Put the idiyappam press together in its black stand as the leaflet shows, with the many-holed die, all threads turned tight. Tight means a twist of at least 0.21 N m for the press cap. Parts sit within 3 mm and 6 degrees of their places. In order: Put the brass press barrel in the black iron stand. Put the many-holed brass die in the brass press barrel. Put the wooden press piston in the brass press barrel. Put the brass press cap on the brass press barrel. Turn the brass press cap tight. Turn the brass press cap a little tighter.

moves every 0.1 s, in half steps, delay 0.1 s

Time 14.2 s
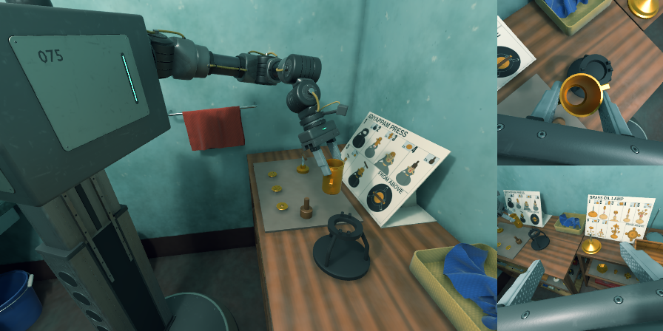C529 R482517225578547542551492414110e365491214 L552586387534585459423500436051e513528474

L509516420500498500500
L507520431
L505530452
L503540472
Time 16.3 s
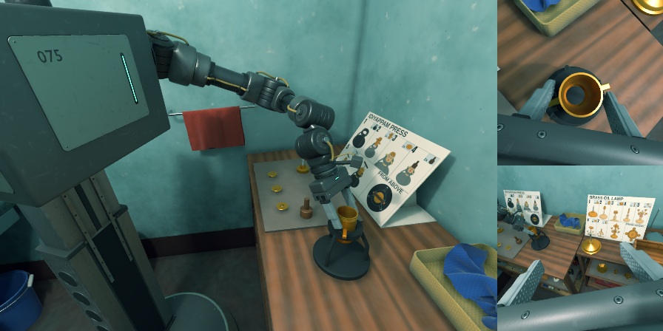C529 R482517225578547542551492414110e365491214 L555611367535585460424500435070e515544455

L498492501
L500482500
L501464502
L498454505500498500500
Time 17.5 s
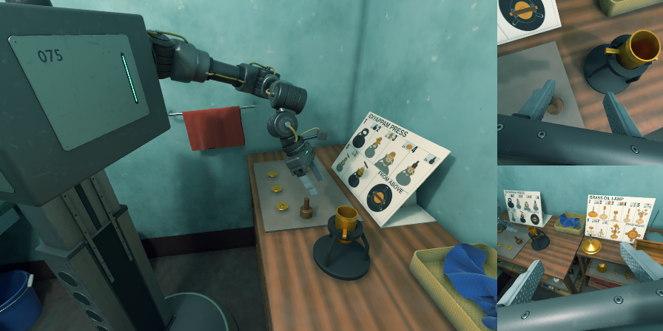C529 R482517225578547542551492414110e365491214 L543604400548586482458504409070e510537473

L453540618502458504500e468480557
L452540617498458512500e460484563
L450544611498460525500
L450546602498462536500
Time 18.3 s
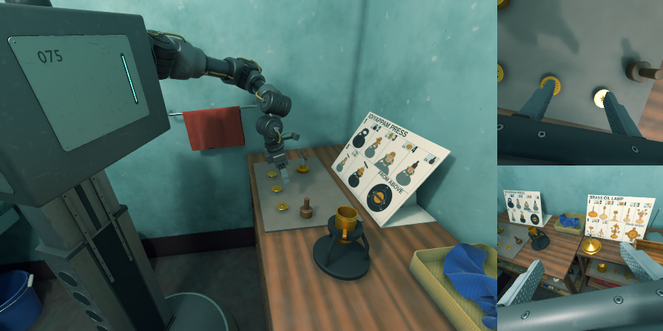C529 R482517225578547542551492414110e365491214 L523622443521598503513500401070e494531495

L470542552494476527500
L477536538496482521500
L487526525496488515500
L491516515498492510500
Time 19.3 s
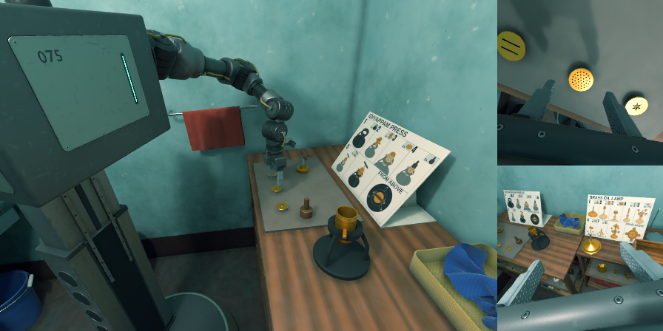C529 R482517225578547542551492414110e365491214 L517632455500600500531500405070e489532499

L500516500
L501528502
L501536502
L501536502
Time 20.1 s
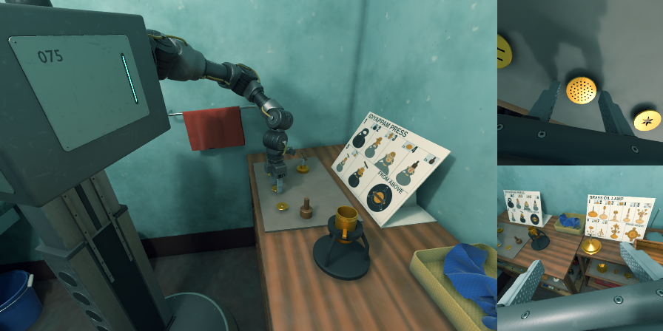C529 R482517225578547542551492414110e365491214 L517642455500600500531500405056e490537497

hold
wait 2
L500500500500500500484
hold
hold
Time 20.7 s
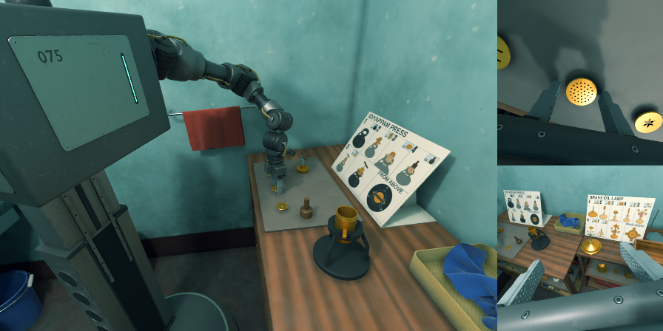C529 R482517225578547542551492414110e365491214 L517642455500600500531500405056e490537496

hold
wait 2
L500492500500500500496
L500482500500500500509
L503464497500502500500
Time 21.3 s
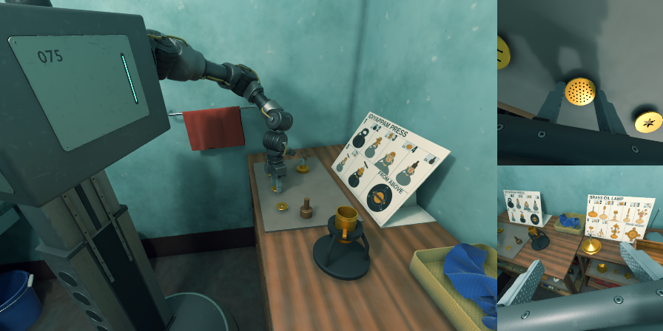C529 R482517225578547542551492414110e365491214 L517642455500600500531500405043e490537497

L505448491500504500500
L511434476500506500500
L518428457500508500500
L527424436500510500500
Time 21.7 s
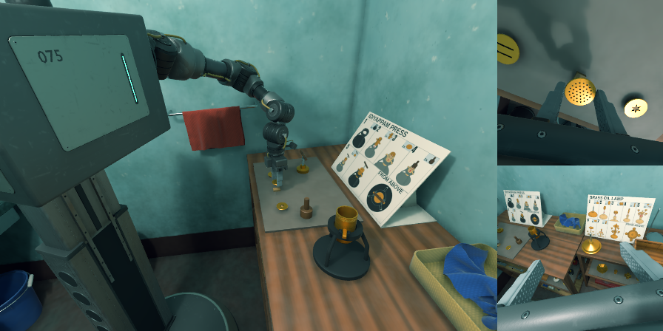C529 R482517225578547542551492414110e365491214 L518632453500600500528500404043e490533498

L534424418499512503500e562476451
L540428406501514502500e580458433
L544434400501512502500e587442419
L546440395500512500500e586432406
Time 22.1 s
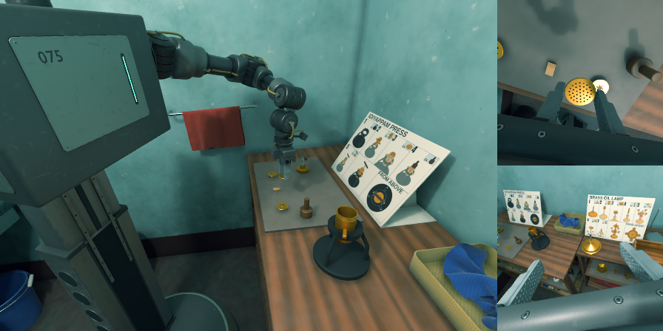C529 R482517225578547542551492414110e365491214 L525617437500600500520500402043e502527489

L546446395500512500500e578428399
L547452392500514500500e568428394
L545458393500512500500e558438388
L546462391500512500500e548452385
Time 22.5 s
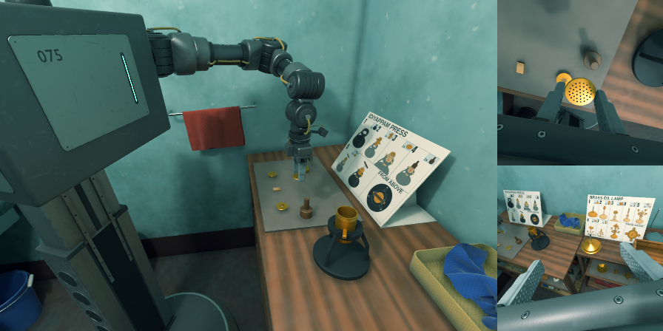C529 R482517225578547542551492414110e365491214 L534605415500600500511500401043e518513468

L549466387500512500500e535466385
L548474390500512500500e530480387
L546482391499512498500
L543490398499512498500
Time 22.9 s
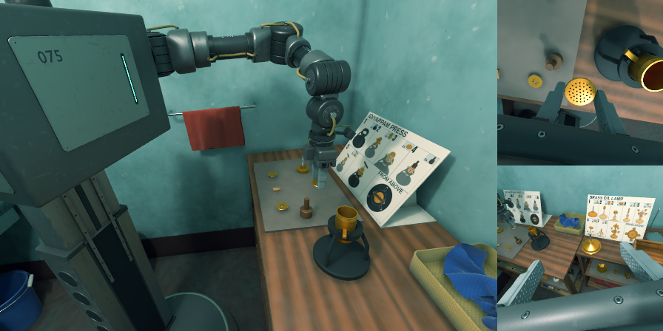C529 R482517225578547542551492414110e365491214 L544599393499600500503500400043e526505445

L539500409499510498500
L532508427499508498500
L524514444499506498500
L515514465500504500500
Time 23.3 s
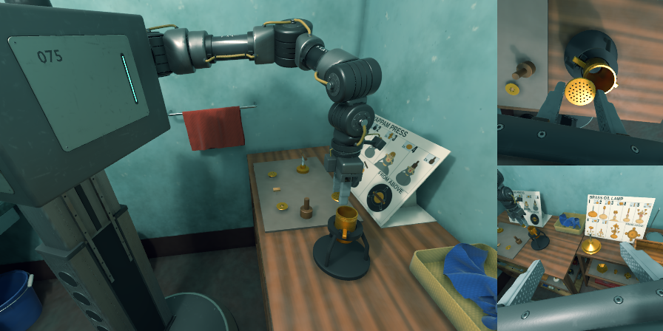C529 R482517225578547542551492414110e365491214 L553598373500600500496500400043e528506424

L510510478500504500500
L504506489
L501502497
hold
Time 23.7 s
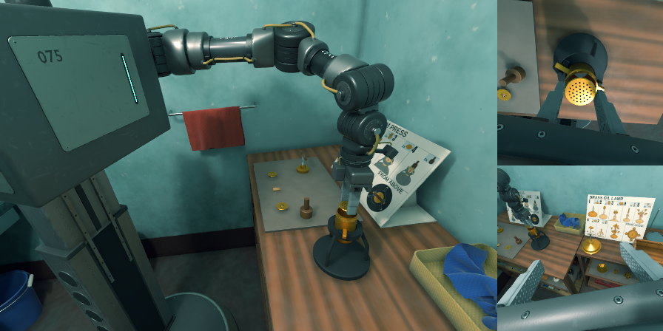C529 R482517225578547542551492414110e365491214 L555600368500600500493500400043e527508416

hold
hold
L497508499
L497518499
L497518499
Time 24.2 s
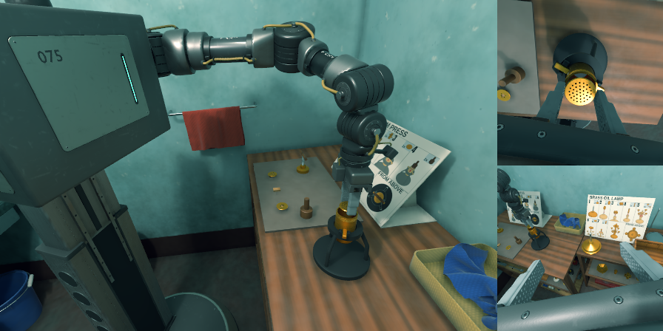C529 R482517225578547542551492414110e365491214 L555601368500600500493500400043e527508416

L500512500
hold
hold
hold
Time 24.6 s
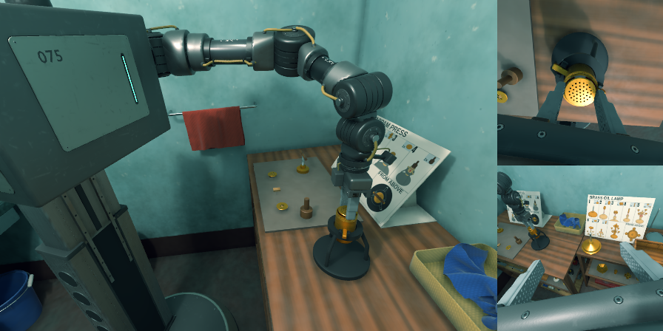C529 R482517225578547542551492414110e365491214 L555604368500600500493500400043e527510416

L500500500500500500511
hold
hold
hold
hold
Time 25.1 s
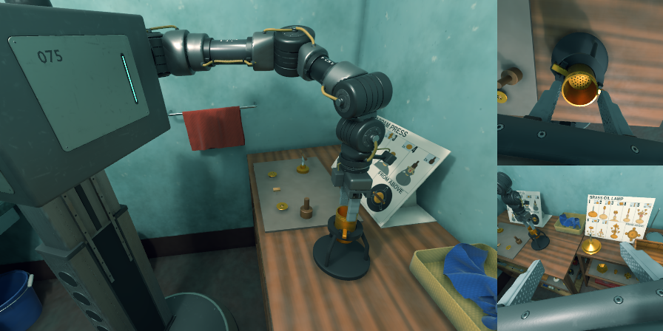C529 R482517225578547542551492414110e365491214 L555604368500600500493500400054e527510416

hold
L501492502
L500482504498500496500
L498476512494500487500
L499476522490500478500
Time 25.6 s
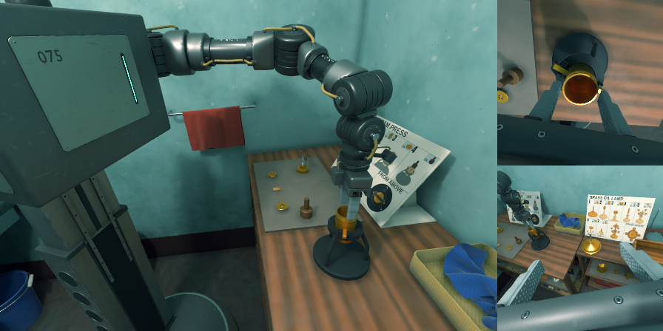C529 R482517225578547542551492414110e365491214 L555602368501600500493500400054e527509417

L496484541486502467500
L492494556482502458500
L487504566481502451500
L485512572485502450500e482524615
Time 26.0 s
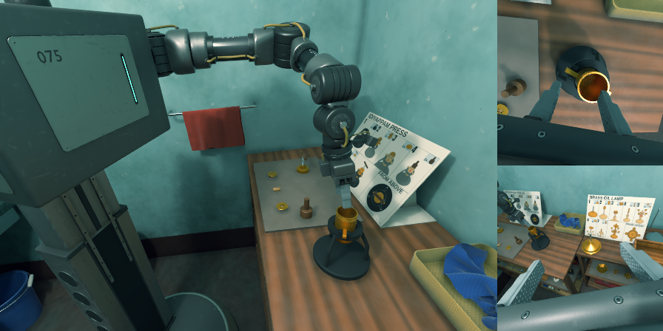C529 R482517224578547542551492414110e365491214 L554599375523597491491493401054e527507436

L477524588494502461500e475528603
L469534600503502481500e470526592
L465544596512502512500e477512562
L463548581517502539500e489496529
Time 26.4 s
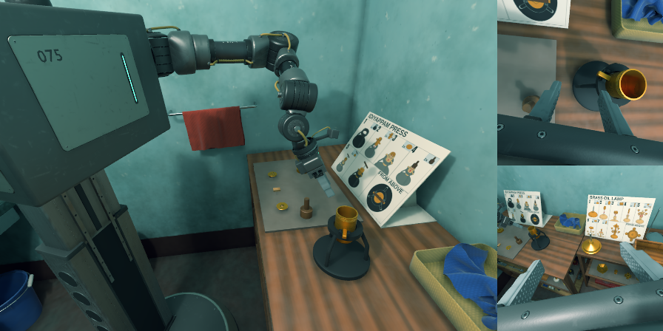C529 R482517225578547542551492414110e365491214 L549603393547587486487491401054e523512458

L468546566518502551500e497494508
L470542557517502549500
L477538543511502541500
L481534532508500534500
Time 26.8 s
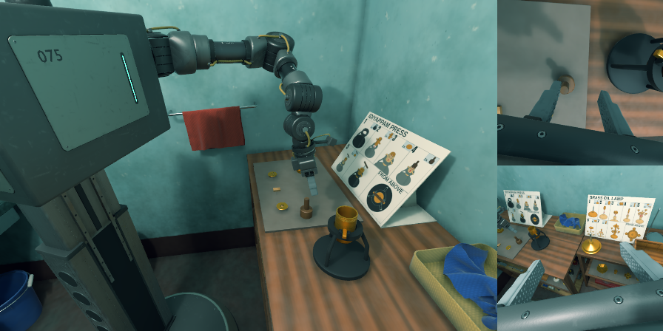C529 R482517225578547542551492414110e365491214 L542613408519598496487498401054e521512462

L488524523506500524500
L492516512502500514500
L495508504501500506500
L498502501
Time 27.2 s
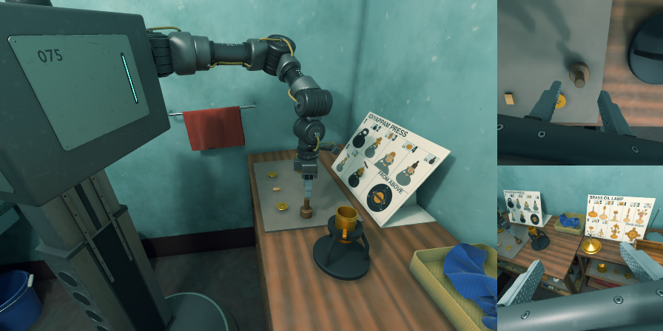C529 R482517225578547542551492414110e365491214 L539618413501600499487500401054e521515460

hold
hold
L500508500500500500482
L501516502
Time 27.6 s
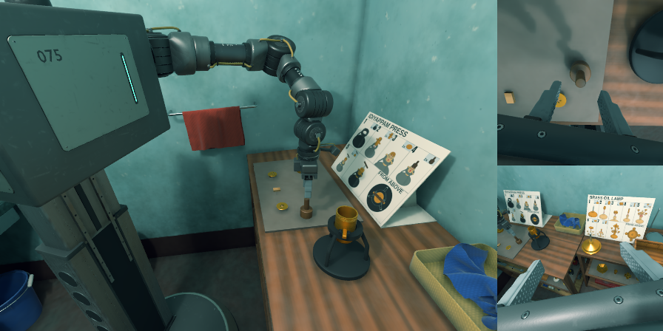C529 R482517225578547542551492414110e365491214 L539619413500600500487500401054e521515460

L501528502
L500534500
L500534500
L501530502
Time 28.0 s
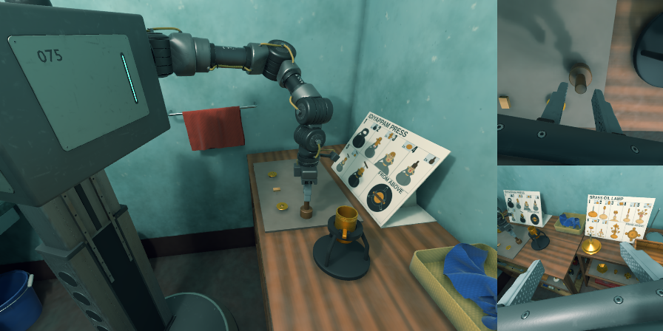C529 R482517225578547542551492414110e365491214 L539625413500600500487500401036e521518459

L502520499
L500512500
L500504500
hold
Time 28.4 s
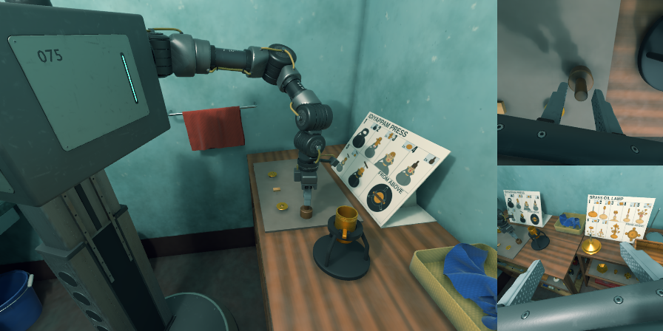C529 R482517225578547542551492414110e365491214 L539628413500600500487500401036e521521458

hold
L500500500500500500464
hold
hold
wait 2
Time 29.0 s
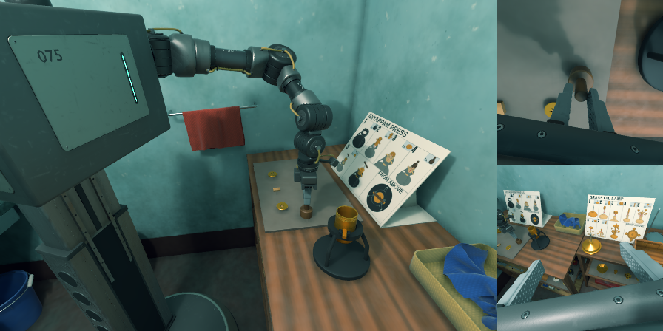C529 R482517225578547542551492414110e365491214 L539629413500600500487500401018e521521458

hold
L500498500
L500492500
L500482500
L499464498500502500500
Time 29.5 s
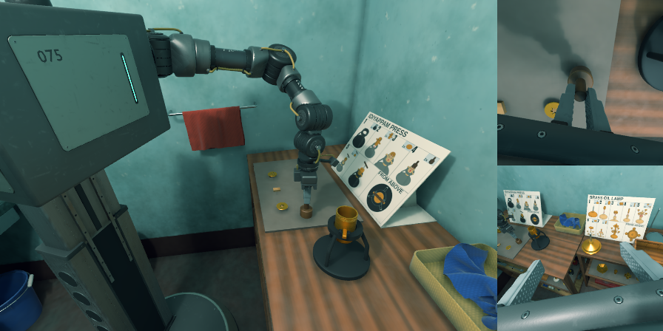C529 R482517225578547542551492414110e365491214 L539628413500600500487500401017e521521458

L500448496501504502500
L503430488501504502500e506452499
L508418477500506500500e510444489
L511406460500508500500
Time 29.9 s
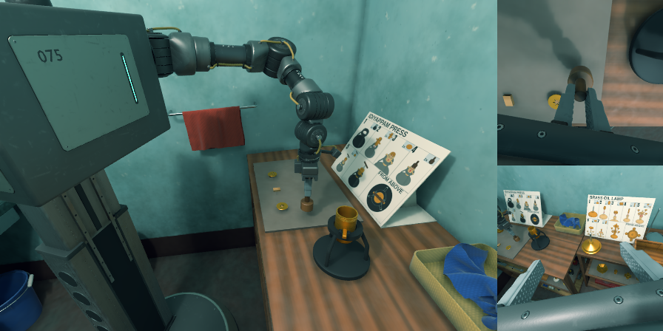C529 R482517225578547542551492414110e365491214 L540618412500600500485500401017e522515459

L513400444501508502500
L517400429501508502500
L521406419500508500500
L525418411500508500500
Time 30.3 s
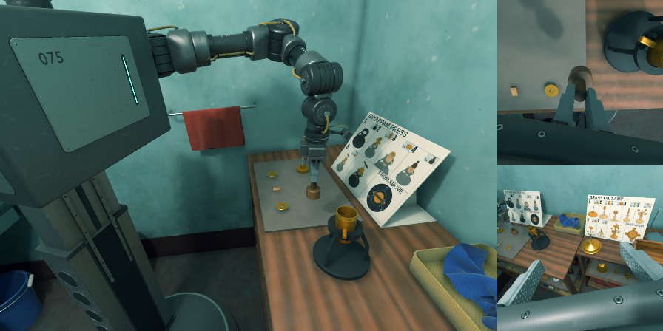C529 R482517225578547542551492414110e365492214 L543598401500600500480500402017e524502453

L525432406500506500500e510438402
L525448406500506500500e506444397
L523464412500506500500
L517490429500506500500
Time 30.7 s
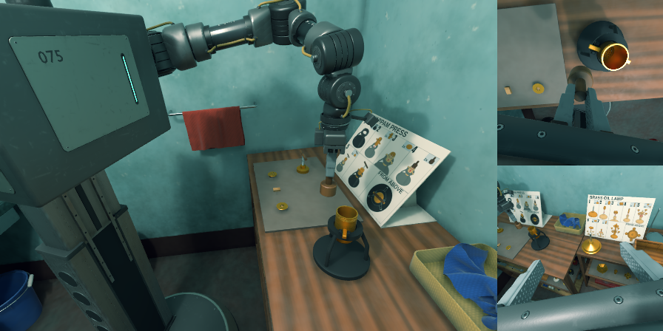C529 R482517225578547542551492414110e365491214 L548583382500600500475500403017e527490434

L517506445
L511514465499502498500
L506514480499502498500
hold
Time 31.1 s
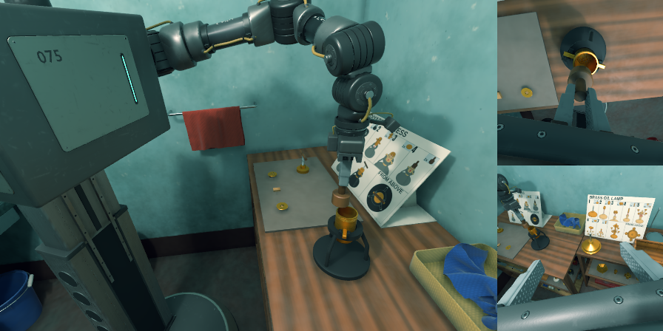C529 R482517224578547542551492414110e365491214 L551583370500600500472500404017e527491421

hold
L500500500
hold
hold
L506502499
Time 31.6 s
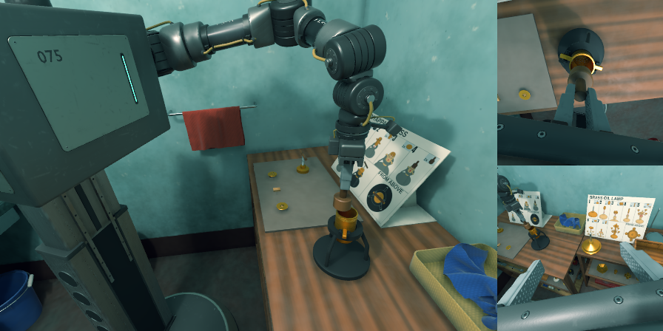C529 R482517225578547542551492414110e365491214 L551584369500600500471500404017e527492420

L514504496
L517510495
L515518494
L509528496
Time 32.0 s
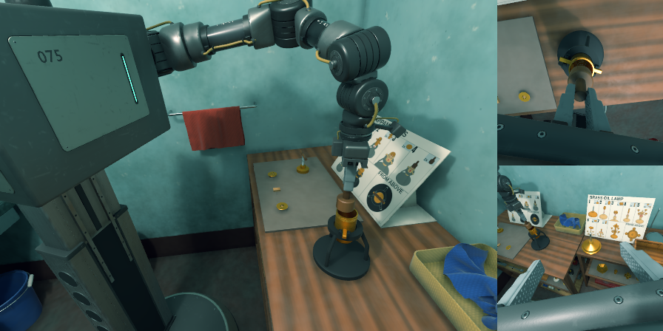C529 R482517225578547542551492414110e365491214 L554585368500600500471500404017e527493418

L504534498
L500542500
L498552501
L500562500
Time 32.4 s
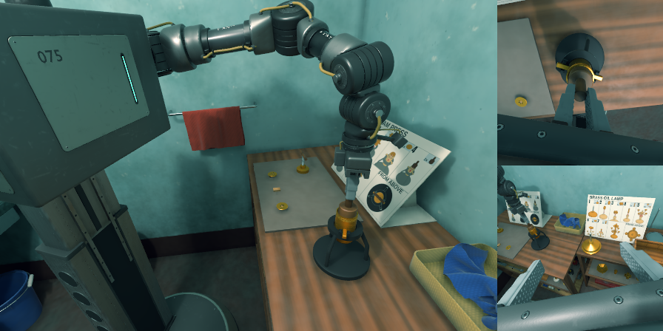C529 R482517225578547542551492414110e365491214 L555592368500600500471500404017e527498416

L500564500
L500556500
L501546502
L498532501
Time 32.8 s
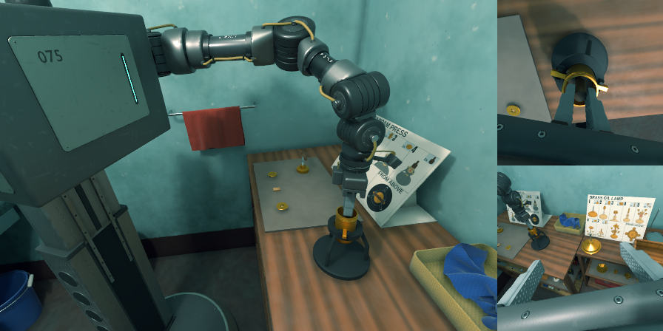C529 R482517225578547542551492414110e365491214 L555605368500600500471500404017e527507414

L498518501
L500506500
hold
hold
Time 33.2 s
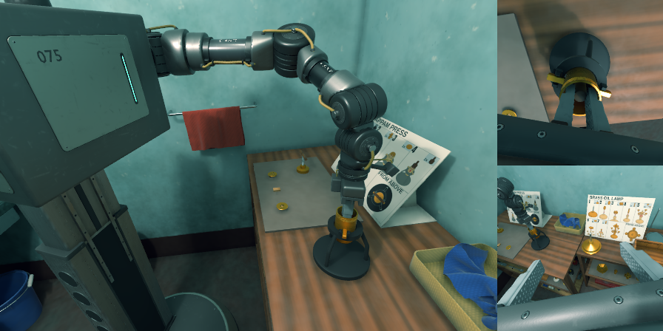C529 R482517225578547542551492414110e365491214 L555609368500600500471500404017e527510413

hold
L501504502500500500510
L501504502500500500504
L501500502
L501490502
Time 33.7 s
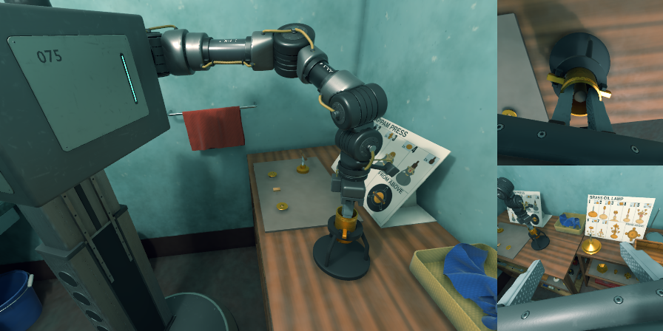C529 R482517225578547542551492414110e365491214 L555609368500600500471500404022e527510413

L501474502
L500456504
L501454522498490494500
L503464547494476485500
